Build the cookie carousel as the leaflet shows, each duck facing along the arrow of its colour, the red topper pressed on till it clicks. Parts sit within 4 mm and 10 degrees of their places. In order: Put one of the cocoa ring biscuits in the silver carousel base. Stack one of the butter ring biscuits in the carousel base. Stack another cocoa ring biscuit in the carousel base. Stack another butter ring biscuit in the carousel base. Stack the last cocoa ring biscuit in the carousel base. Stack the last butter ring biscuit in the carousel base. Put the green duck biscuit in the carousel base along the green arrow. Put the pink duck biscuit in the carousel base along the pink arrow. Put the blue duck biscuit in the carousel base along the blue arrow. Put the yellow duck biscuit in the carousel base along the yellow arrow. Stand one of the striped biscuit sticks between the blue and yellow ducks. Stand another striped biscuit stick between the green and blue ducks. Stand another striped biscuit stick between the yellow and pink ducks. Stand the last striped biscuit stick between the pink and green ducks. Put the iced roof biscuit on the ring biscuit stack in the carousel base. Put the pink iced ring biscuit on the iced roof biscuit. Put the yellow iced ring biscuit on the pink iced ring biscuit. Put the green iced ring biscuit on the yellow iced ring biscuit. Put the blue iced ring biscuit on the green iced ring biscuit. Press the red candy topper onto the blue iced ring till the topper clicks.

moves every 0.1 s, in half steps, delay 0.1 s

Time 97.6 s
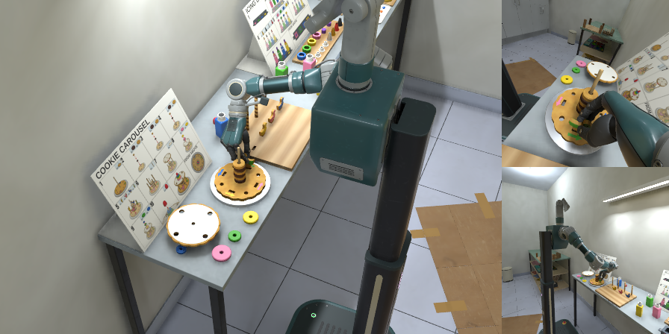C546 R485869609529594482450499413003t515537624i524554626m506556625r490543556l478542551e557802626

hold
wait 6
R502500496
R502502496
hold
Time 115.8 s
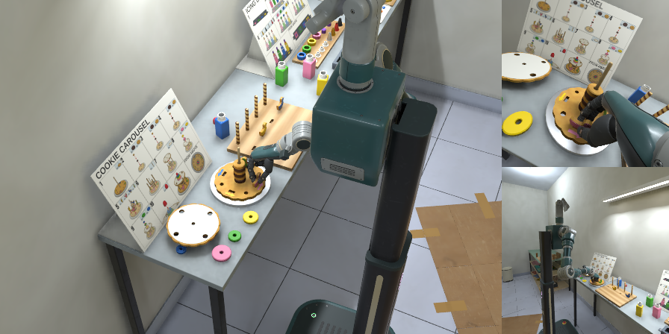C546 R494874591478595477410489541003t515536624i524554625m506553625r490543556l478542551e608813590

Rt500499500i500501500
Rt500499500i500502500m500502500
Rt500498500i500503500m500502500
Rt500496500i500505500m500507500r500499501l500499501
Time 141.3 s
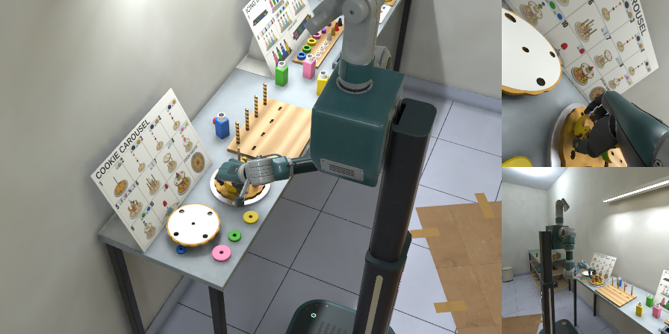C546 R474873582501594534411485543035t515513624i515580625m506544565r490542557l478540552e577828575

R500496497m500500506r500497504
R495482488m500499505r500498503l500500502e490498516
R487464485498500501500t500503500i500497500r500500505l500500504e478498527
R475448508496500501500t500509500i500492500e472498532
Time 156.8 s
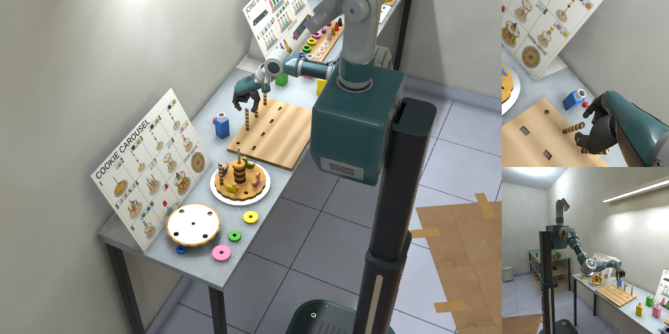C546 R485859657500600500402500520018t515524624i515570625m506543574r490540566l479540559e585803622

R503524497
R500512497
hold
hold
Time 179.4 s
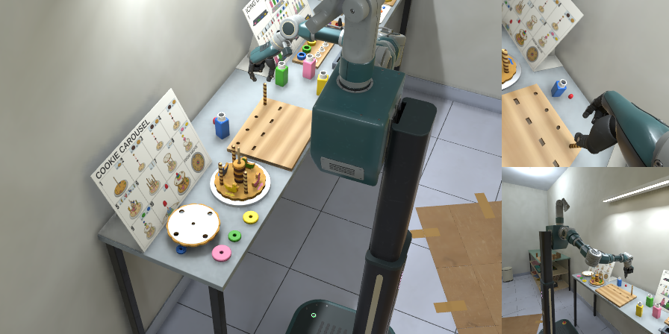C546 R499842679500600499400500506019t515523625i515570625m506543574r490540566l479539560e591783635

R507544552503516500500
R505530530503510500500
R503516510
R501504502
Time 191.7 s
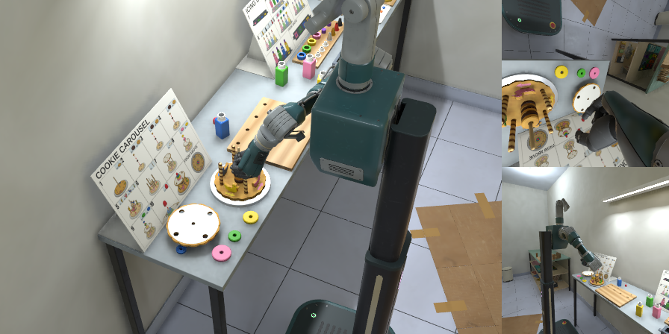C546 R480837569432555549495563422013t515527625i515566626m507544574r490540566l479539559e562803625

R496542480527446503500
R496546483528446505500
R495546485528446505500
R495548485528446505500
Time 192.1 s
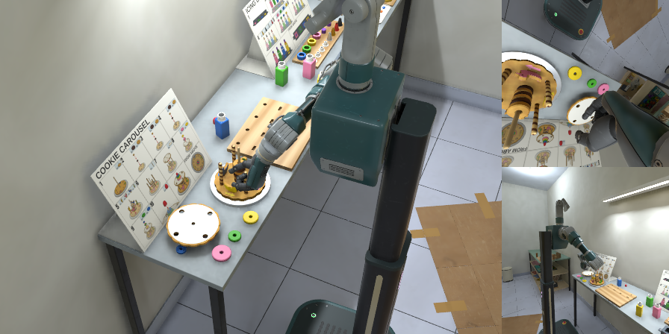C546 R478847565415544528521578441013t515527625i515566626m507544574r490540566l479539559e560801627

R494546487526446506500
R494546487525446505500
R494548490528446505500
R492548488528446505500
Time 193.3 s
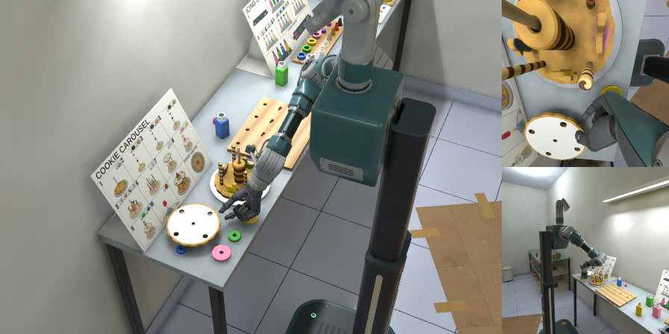C546 R471874555416537460534593516013t515527625i515566626m507544574r490540566l479539559e544797628

hold
hold
hold
R493506495
R485512492500498500500
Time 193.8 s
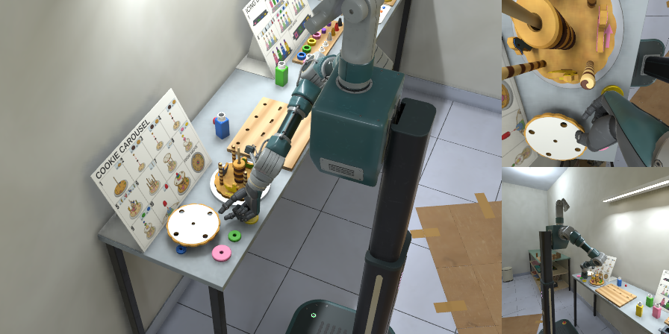C546 R471874555416538460534593516013t515527625i515566626m507544574r490540566l479539559e543797627

R478510487
R473504484
R474502485
R481500487
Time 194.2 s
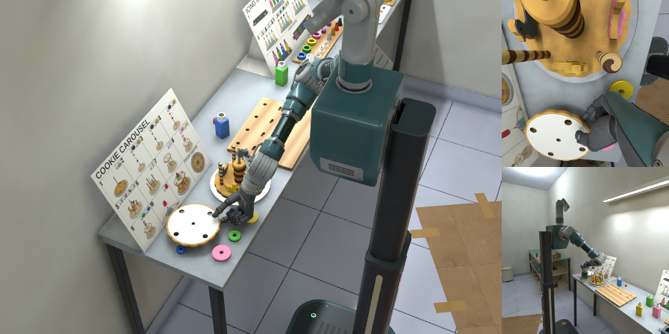C546 R465876553417537459534593517013t515527625i515566626m507544574r490540566l479539559e539798625

R489498493
R497498497
hold
Rt500503500i500496500
Rt500505500i500494500
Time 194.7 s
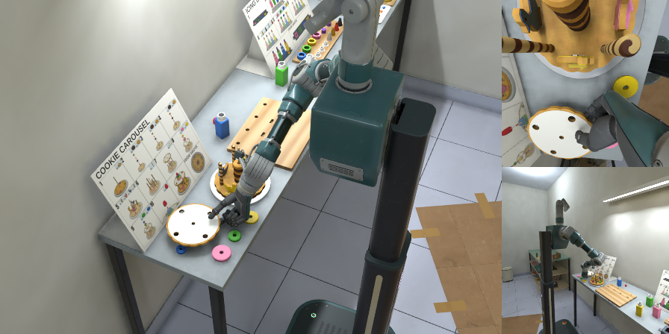C546 R463876552417538459534593517013t515527625i515566626m507544574r490540566l479539559e537798623

Rt499505500i500493500
Rt500505500i501493500
Rt500505500i501493500
Rt500505500i500498500
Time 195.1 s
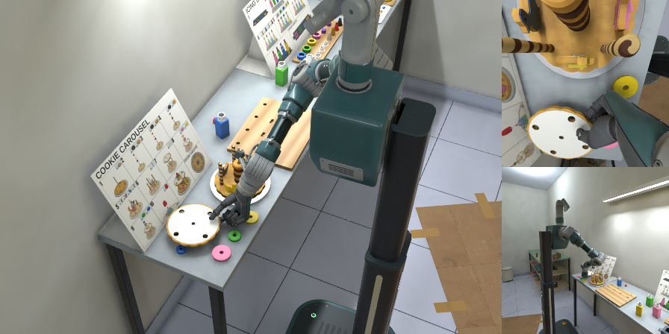C546 R463876552417538459534593517004t515532625i516559626m507544574r490540566l479539559e537798623

Rt500505500i500500499
Rt500504499i501493498
Rt501507497i502487496m500500498r500501498l500500499
Rt501512495i503481494m500500497r500500497l501500497
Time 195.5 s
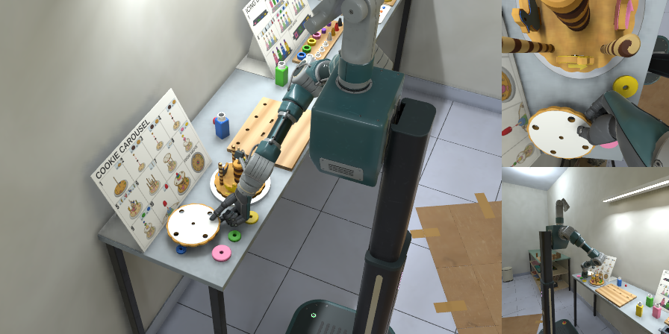C546 R463876552417537459534593516000t515537625i516558626m507544574r490540566l479539559e537798623

Rt502514495i503484494m500500497r500500497
R500498497498500507500t501516495m500500497r500500497l501501497
R502496499495500515500m500500497r500500497
R504496499492500518500m500500497r500500497l500500498
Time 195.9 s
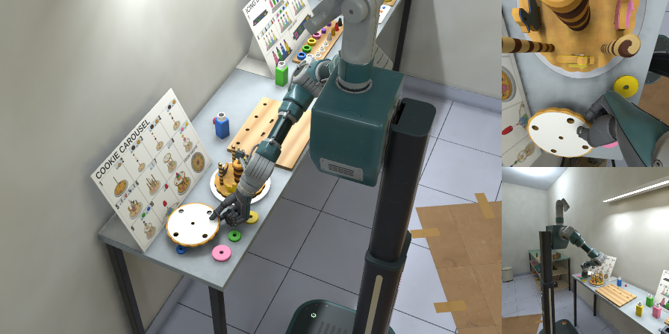C546 R463876552416535459532594516000t515535625i517554626m507544570r490540563l479540556e538799623

R504496499490500519500m500500497r500500497l500500498
R502496499490500519500
R500496497491500521500m500500497r500501497l500501498
R502496499491500521500
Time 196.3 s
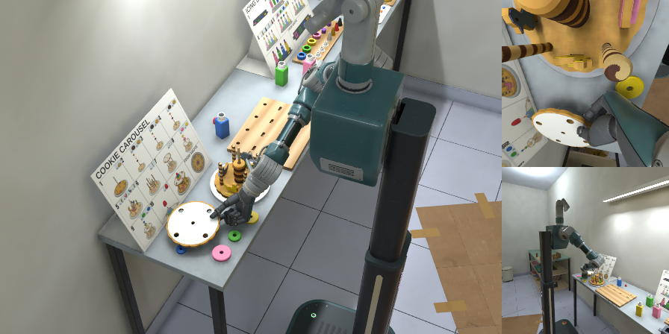C546 R463874552412520457518598509000t515535625i517553625m507544567r490540559l479540554e546802623

R503494497490500519500t502516494i501488495m500500497l500501498
R503494497491500521500m500501498r499501499
R503494497491500521500
R502494496491500521500
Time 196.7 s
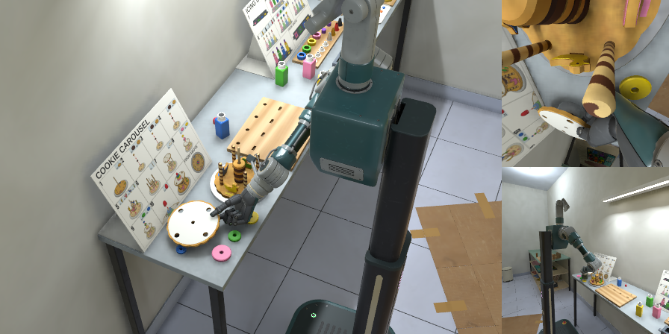C546 R463873552410504456504600502000t515535625i517552625m507544563r490541557l478541551e556807620

R500494497491500521500i502489496r500502499
R500496497490500519500
R502494499492500518500
R503480500
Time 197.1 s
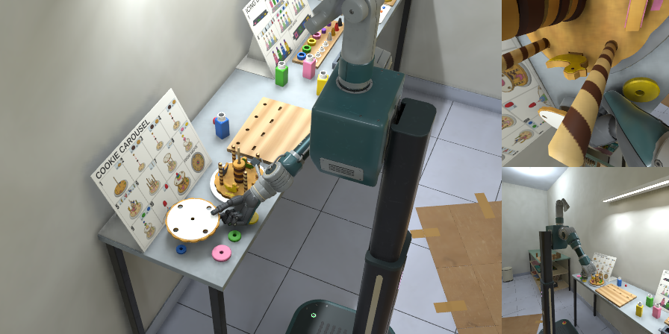C546 R463871551411488456489599495000t515535625i517552625m507545563r490543556l478542551e568814613

R505462503498502504500
R512438514500506503500e517474535
R524424525500510500500e529464543
R536420535500514500500e539456546
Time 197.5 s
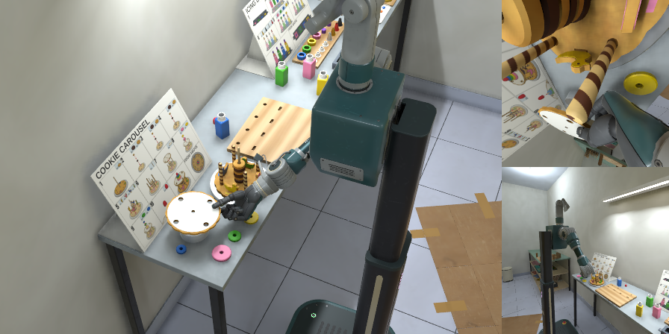C546 R465863553411483459484598493000t515535625i517552625m507545563r490543556l478542551e573812614

R541422541500516503500
R546430550500516503500
R549440558500514503500
R553448562500514503500
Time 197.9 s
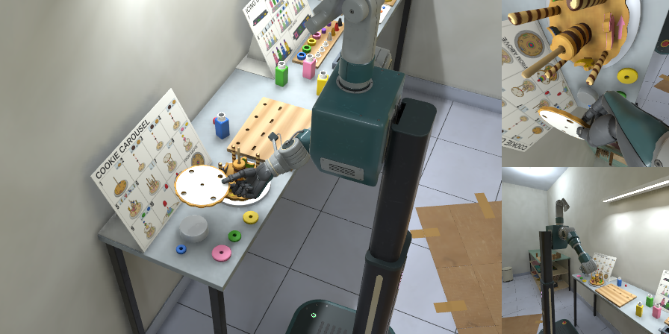C546 R473847564407483469484599495000t515535625i517552625m507545563r490543556l478542551e583802624

R556454565500516503500
R557458567500516503500
R556460565498514501500
R553462562500514500500
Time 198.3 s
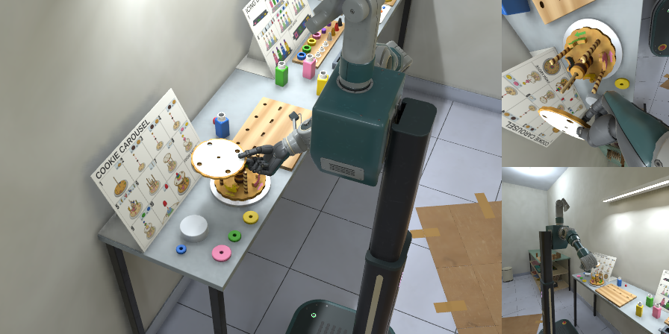C546 R486837579404483479483599497000t515535625i517552625m507545563r490543556l478542551e597788630

R548464556501514502500
R534474540500510503500
R520486523500506503500
R508494512
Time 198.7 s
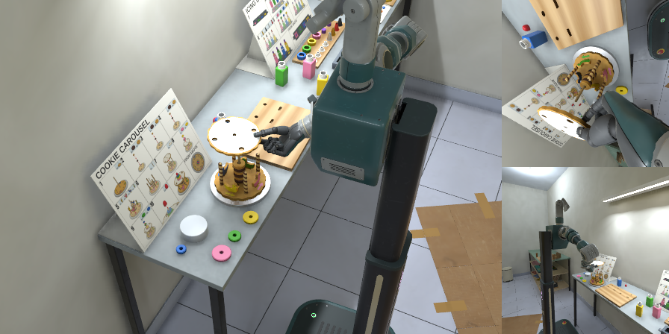C546 R496830592402483488483599498000t515535625i517552625m507545563r490543556l478542551e604771635

R504496505
R503498500500502500500t503517494i502490496
hold
hold
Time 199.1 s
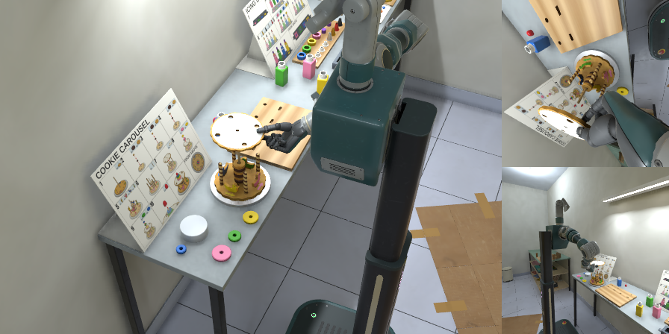C546 R498829594402483490483598498000t516535625i517553625m507545563r490543556l478542551e604768636

R497500497
hold
hold
hold
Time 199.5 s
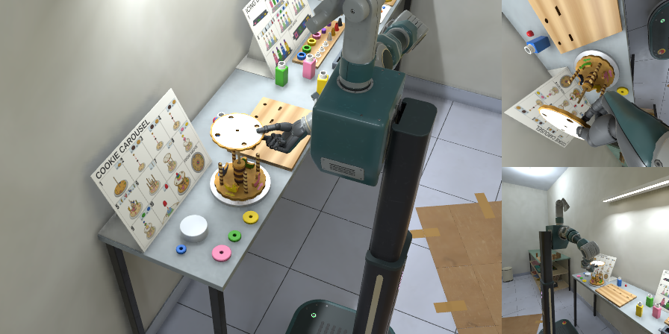C546 R498829594402483490483598498000t516535625i517553625m507545563r490543556l478542551e604768636

hold
hold
R497500497t502518493
hold
hold
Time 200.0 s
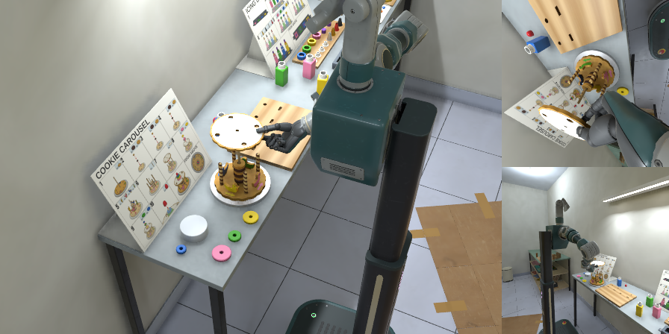C546 R498829594402483490483598498000t516535625i517553625m507545563r490543556l478542551e604768636

Rt501516494
hold
R499500496
R499510496
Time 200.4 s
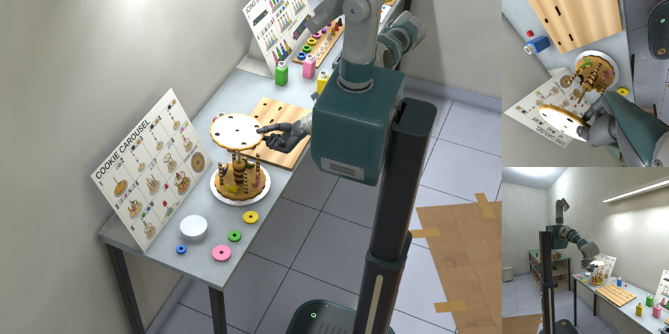C546 R498829594402483490483598498000t516536624i517553625m507545563r490543556l478542551e604769636

R500522497500500497500
R502530496500502494500
R502534496500502494500
R500536497500500494500
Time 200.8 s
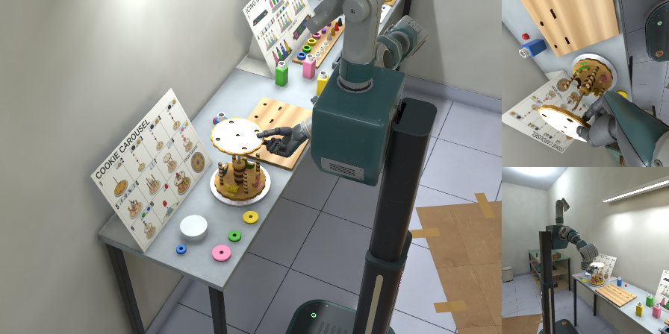C546 R498834594402485491486599498000t516536624i517553625m507545563r490543556l478542551e605772634

R500534497499500496500
R500528497499500496500
R500520497
R499510496
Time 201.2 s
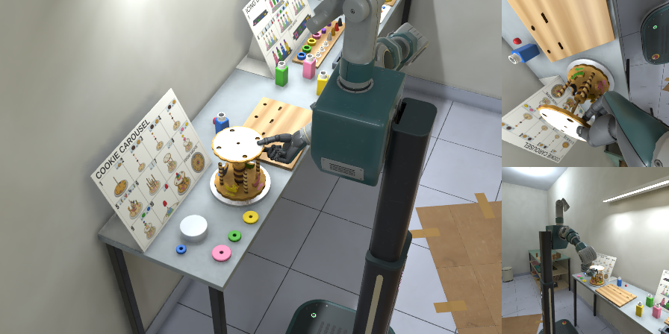C546 R498841594401489491489599498000t516536624i517553625m507545563r490543556l478542551e605776632

R499504496
hold
R499500498t502517493
hold
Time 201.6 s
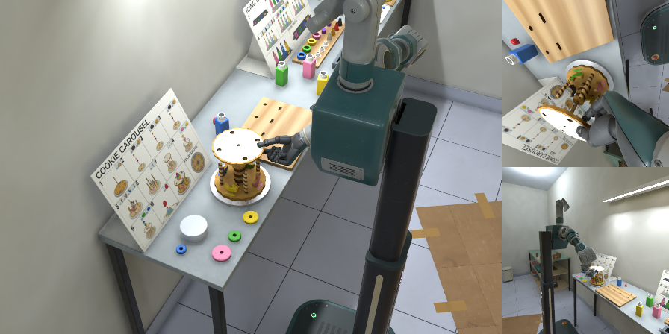C546 R498843594401489491489599498000t516536624i517553625m507545563r490543556l478542551e605778631

hold
hold
R499500498501502502500
hold
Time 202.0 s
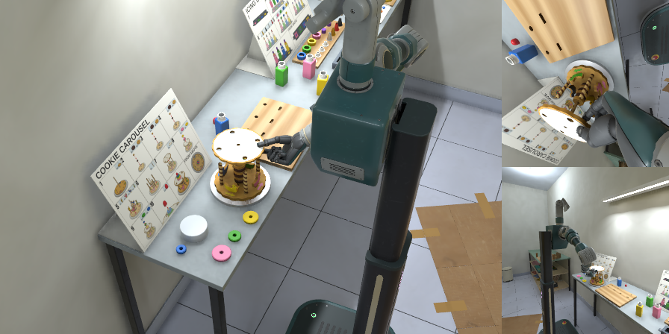C546 R498843594401489491489599498000t516536624i517553625m507545563r490543556l478542551e605778631

R499504498500502500500
R499506498
R497506497
R499504496
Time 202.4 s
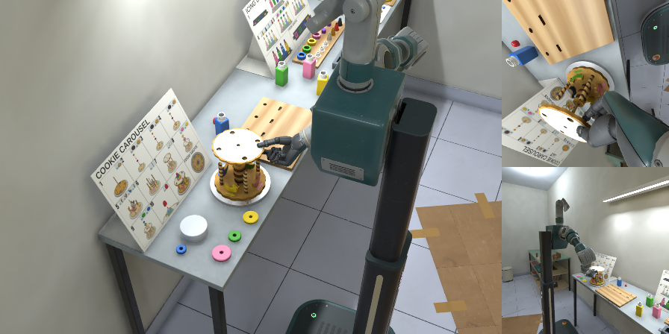C546 R498844594401489492489599498000t516536624i517554625m507545563r490543556l478542551e605779631

R500506497
R500506497
R499506498
R499506498
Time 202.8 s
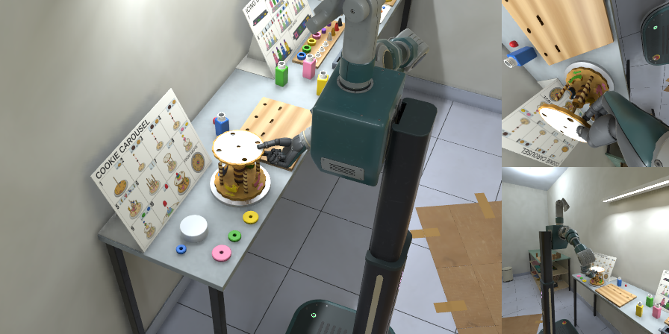C546 R498845594401489492489599498000t516536624i517554625m507545563r490543556l478542551e606780630

R497506497
R499504496
hold
hold
